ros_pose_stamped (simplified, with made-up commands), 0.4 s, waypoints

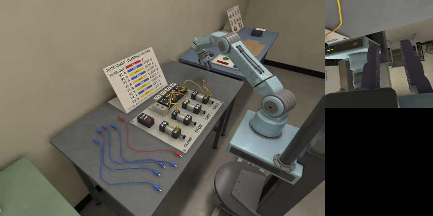R 543 -284 119, -62 8 -78, -14 -99 1, 26. Base. Camera 110 875 747, 46 -61 -64, -81 -59 -1
pose: {position: {x: 0.5427, y: -0.2844, z: 0.1190}, orientation: {x: -0.941, y: 0.069, z: 0.331, w: 0.019}}
gripper: {position: 0.0255}
base: {forward: 0.0000, left: 0.0000, turn_left: 0.000}

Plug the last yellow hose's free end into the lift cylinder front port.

pose: {position: {x: 0.5359, y: -0.2772, z: 0.1192}, orientation: {x: -0.921, y: -0.152, z: 0.353, w: -0.067}}
base: {forward: 0.0000, left: 0.0002, turn_left: 0.000}
